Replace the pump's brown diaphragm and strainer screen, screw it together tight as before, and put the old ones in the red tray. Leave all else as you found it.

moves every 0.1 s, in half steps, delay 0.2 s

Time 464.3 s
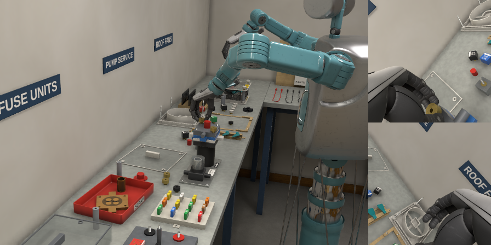C519 R562591759500600500400500500036t514521624i524572625m506573625e648572784 L522632652501600499582499443015t517468624i523439625m507437625e553552573

L497502497501554503500e499522485
L496502499501554503500e496564469
L494502498502560501500e492592468
L495502496502570501500t496488496i500503499e494598481
L494502498501576503500e492594504
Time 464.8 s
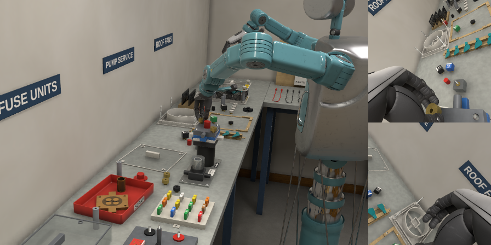C519 R562591759500600500400500500036t514521624i524572625m506573625e647573784 L522632652501600499536499407015t516469624i523440625m507437625e554554569

L494502498501588503500e488582534
L494502498502602501500
L494502500504614501500
L494502500504618501500
L495504502501618503500e492498641
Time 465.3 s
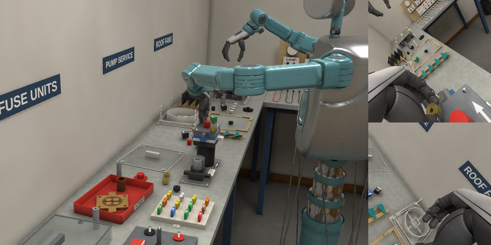C519 R562591759500600500400500500036t514521624i524572625m506573625e647572784 L522632651501600499465499406015t516469624i524439625m507437625e551575574

L495504502501618503500t495489497
L497502503501594503500t498495499i500502500m500503499
L497502503499556502500t500501500i499500500m500501500
L497502503499526502500i500499500m500499500
Lt500501500i500498500m500498500
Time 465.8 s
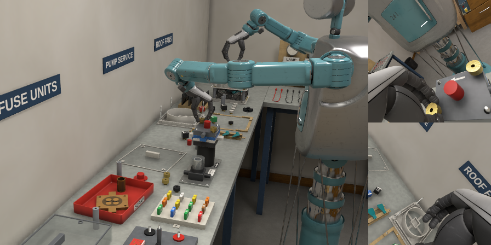C519 R561591759500600500400500500036t514521624i524572625m506573625e647572784 L521632651501600500403501478016t516469624i524439625m507436626e550577607

Lt499501500i500498500m500497500
Lt499503500i500497500m500496500
Lt499504500i500496500
L500500500t500502500
L500500500500490500500t500501500i500497500m500498500
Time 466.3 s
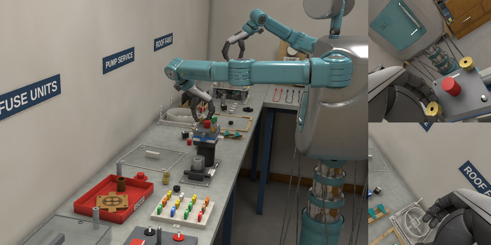C519 R561591759500600500400500500036t514521624i524572625m506573625e647572784 L521632651501600500401501488022t516471624i524436625m507433626e551576612

L498500499500450500500t499501500e485494432
L499500497499410502500t499502500m499500499
L501496496500388500500i500499500
L503496499502384501500e506496352
L502496501502382501500
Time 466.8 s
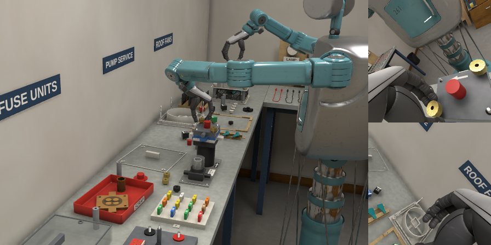C519 R561591759500600500400500500036t514521624i524572625m506573625e647572784 L521632651500600499410499457028t516474624i524432625m507430625e549576599

L502496501502386501500e520474391
L503498499503400499500e522458419
L500498500502412501500
L500498500502420501500
L502500501502428501500
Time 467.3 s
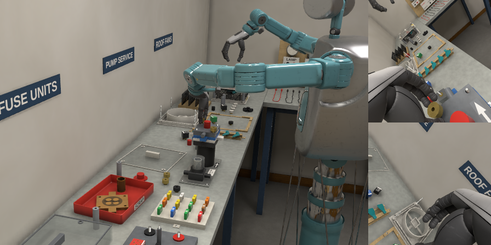C519 R561591759500600500400500500036t514521624i524572625m506573625e647572784 L521632651500600499488499401029t515475624i524431625m506431625e552570569

L502500501503432499500
L503500503501434498500e501482503
L501500503500428500500
L499500502500420500500
L497498501502412501500
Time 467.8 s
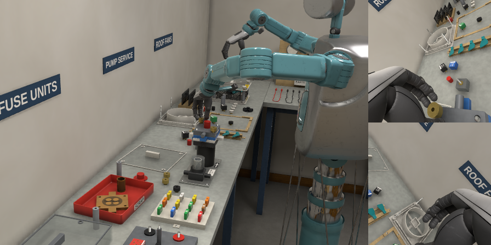C519 R561591759500600500400500500036t514521624i524572625m506573625e648572784 L522632651501600499551499414029t515475624i524431625m506431625e554560565

L497498501500402500500e482508553
L499500502499390502500
L497498503499384502500e480506597
L497500501500384500500
L499502502498384499500e492516603
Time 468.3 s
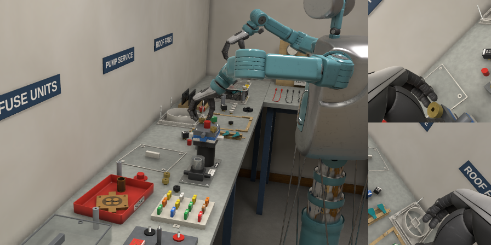C519 R561591759500600500400500500036t514521624i524572625m506573625e647572784 L522632652501600500598499480029t515475624i524431625m506431625e551563576

L502504501498384499500e499516603
L502504501498384499500e506500599
L500502500498384499500e511504591
L498500499498384499500e516506584
L500504500498392499500t500498500i500502500m500502500e520506572
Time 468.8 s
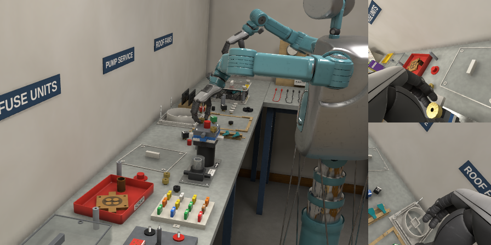C519 R561591759500600500400500500036t514521624i524572625m506573625e647572784 L521632652501600500566499575029t515475624i524431625m506431625e549566601

L499500502499424502500t500496500i500504500m500504500
L502500501500460500500i500504500e508500526
L504502499500486500500t500497500i500504500m499499500
Lt500497500i500504500m499498500
Li500504500
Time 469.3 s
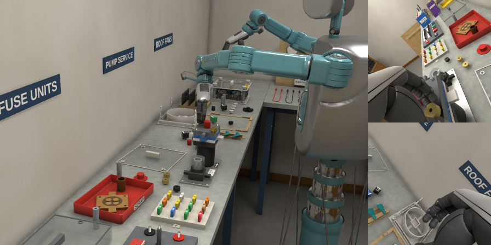C519 R561591759500600500400500500036t514521624i524572625m506573625e647572784 L520632652500600500494500600023t515472624i524434625m508434625e552567617

Lt500497500
Lt499500500i499500500m498500500
Lt500496499i499502499m498502500
L506502500503524499500t501491497i499505498m498505499
L506502500503568499500t501488496i499506498m498506498
L504502499502602501500
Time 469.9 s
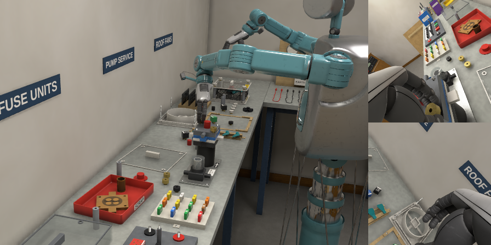C519 R561591759500600500400500500036t514521624i524572625m506573625e647572784 L520632652500600499493501600018t515469624i524438625m508434625e553566618

L503502499502616501500t498489497i499507498m500506498
L503502499501618498500e491460423
L503502497501618498500t497489497
L503502497500620500500e499466411
L503502497500620500500
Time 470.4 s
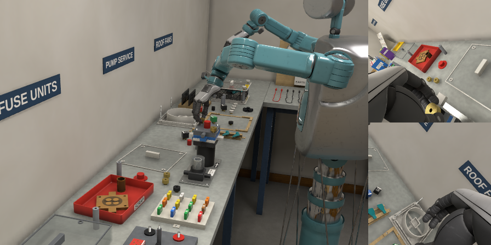C519 R561591759500600500400500500036t514521624i524572625m506573625e648572784 L521632652500600500568500573015t517468624i524439625m506436624e550559604

L504502495500620500500
L502502494501618498500e512490396
L500502494500616500500
L500502494500614500500e520488431
L500502494502602501500e517474463
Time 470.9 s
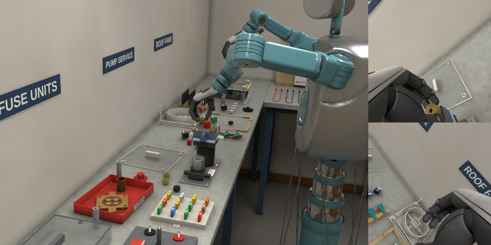C519 R562591759500600500400500500036t514521624i524572625m506573625e647572784 L522632652501600500597499477015t517468624i524440625m506436624e551553580

L498502495502580501500t497488496i499504499m500504499
L495502496502562501500e504492493
L495502496501554503500e498528480
L494502498501554503500e495568466
L494502498501562503500e494588468
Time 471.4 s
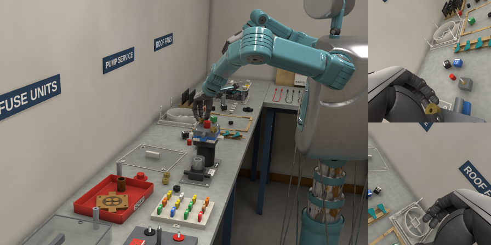C519 R562591759500600500400500500036t514521624i524572625m506573625e647572784 L522632652502600499552498414015t517468624i524439625m506436625e554548572

L494502498502572501500t496488496e493600485
L494502498502576501500e491594508
L492502497504588501500e488582536
L492502499503604503500
L494502500503614503500
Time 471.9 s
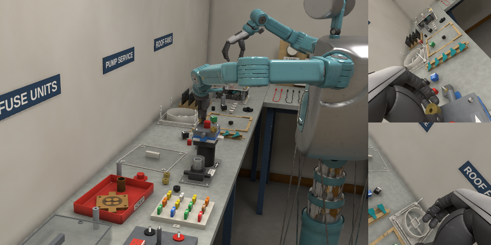C519 R562591759500600500400500500036t514521624i524572625m506573625e647572784 L522632651502600499498499400015t516468624i524439625m506436625e553569568

L493502502501618503500
L494504504502618501500t495489497m500505498e492498647
L494504504502618501500t496490497
L496502505501592503500t498496499i500502499m500502499
L498502506501552503500t501500500i500499500m499500500
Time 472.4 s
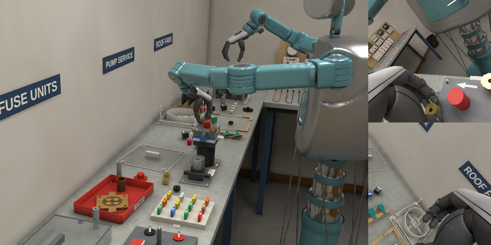C519 R561591759500600501400500500036t514521624i524572625m506573625e647572784 L522632651501600499416501446015t516468623i524439625m506436625e549577594

L498502506501524503500t500501500m500499500
Lt499502500i500498500m500498500
Lt499502500i500498500m500497500
Lt499503500i500497500m500496500
Li499497500m500498500
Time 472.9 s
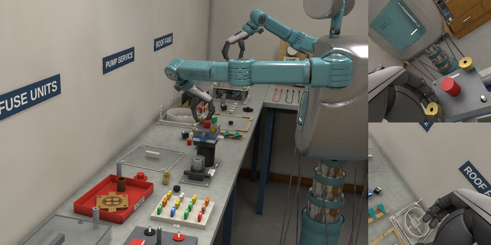C519 R561591759500600500400500500036t514521624i524572625m506573625e647572784 L521632651501600500401501488020t517471624i524437625m506434625e551576612

Li500498500
L500500500500486500500t499501500i500497500
L499500497500444500500t499502500e484496423
L499498496500406500500
L501496496500388500500
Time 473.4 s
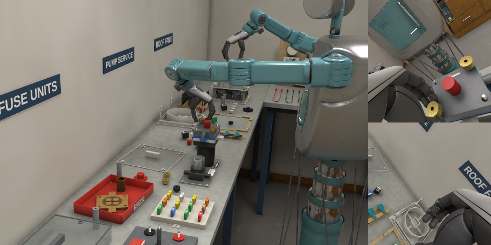C519 R561591759500600500400500500036t514521624i524572625m506573625e647572784 L521633652500600500401500485026t516473624i524433625m506431625e551576611

L503496499500384500500e504494360
L502496501502384501500
L502496501503388499500e522474391
L503496499503400499500e520458422
L500498500502412501500
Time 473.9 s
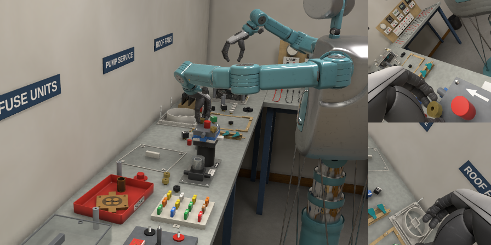C519 R561591759500600500400500500036t514521624i524572625m506573625e647572784 L521632651499600498454498411029t516475624i524431625m506431625e550575577

L502500501502422501500e512446472
L502500501502428501500
L502500501501432498500e506462496
L504500501501434498500e501496496
L500500500500428500500
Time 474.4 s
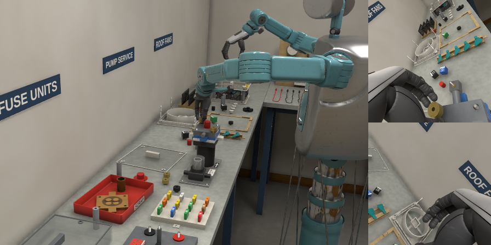C519 R561591759500600500400500500036t514521624i524572625m506573625e647572784 L521632651500600499531499405029t516475624i524431625m506431625e554562565

L497500501500418500500
L496496505501412503500
L499498502499400502500e482504559
L497498501500390500500
L497500503500384500500e481504599
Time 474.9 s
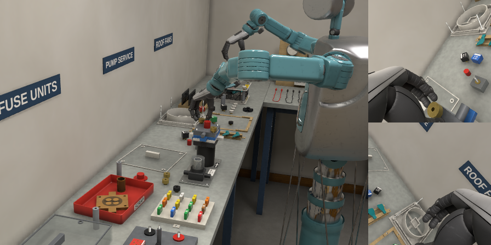C519 R561591759500600500400500500036t514521624i524572625m506573625e647572784 L522632651501600499584499446029t516475624i524431625m506431625e553563568

L499504502500384500500
L499502502497384501500
L500502500498384499500e499518601
L502504501498384499500e507498602
L500502500498384499500e513500593
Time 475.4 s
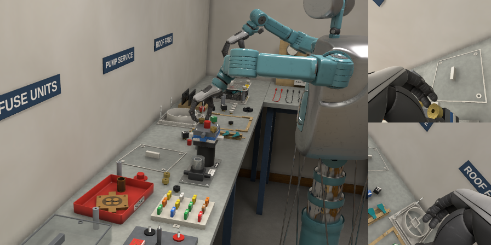C519 R561591759500600500400500500036t514521624i524572625m506573625e647572784 L521632652500600500590500543029t516475624i524431625m506431625e548566592

L500502500500384500500e516504584
L501502498500394500500t500498500i500503500m500502500e517504569
L498500499499428502500t500496500i500505500m500504500
L500500500500464500500
L504502499500486500500t499496500i500505500m499499500
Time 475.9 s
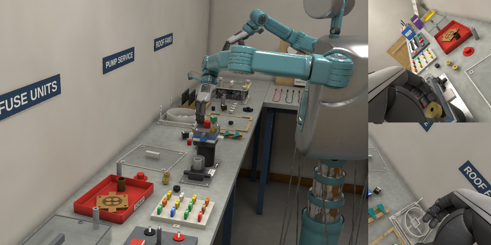C519 R561591759500600500400500500036t514521624i524572625m506573625e647572784 L521632652500600500509500600028t516475624i524432625m507432625e552566614

Lm499498500
Lt500497500
Lt500499500m499501500
Lt500495498i499503499m498504499
L506502500501530498500t501490497i499505498m498506498e496484486
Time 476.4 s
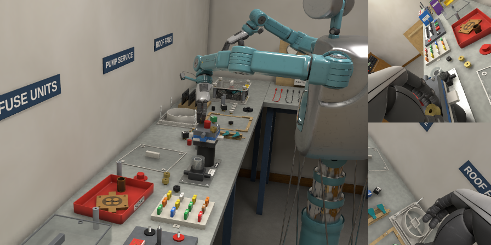C519 R561591759500600500400500500036t514521624i524572625m506573625e647572784 L520632652500600500492500600019t515470624i524438625m508433625e552567617

L506502500501574498500t501488496i499505498m498506498
L504502499502606501500i499505499m499507498
L505502498502616501500t498489497i499505499e487458426
L505502498501618498500t497489497
L503502497499618497500m500505498e495464416
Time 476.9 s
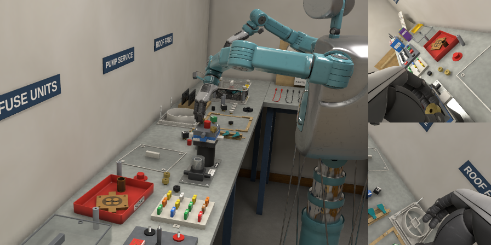C519 R561591759500600500400500500036t514521624i524572625m506573625e647572784 L521632652500600500545500589015t518468623i524440625m506436624e551562611

L503502497501618498500t496489497
L504502495500620500500e503478398
L502502494500620500500
L503502492500618500500e514490397
L501502492500616500500e517494408
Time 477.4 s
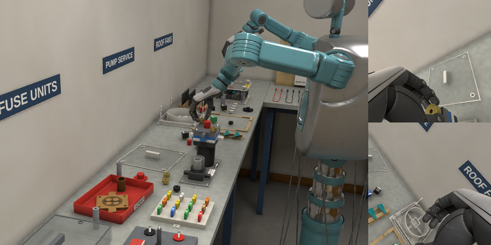C519 R562591759500600500400500500036t514521624i524572625m506573625e648572784 L521632652500600500600500506015t517469624i524441625m506436624e550554589

L501502492500614500500t496488496i499503499e520484435
L499502491502600501500e516474465
L496502492502578501500
L494502494501560503500t495490497e504498489
L493502496501554503500e499534478
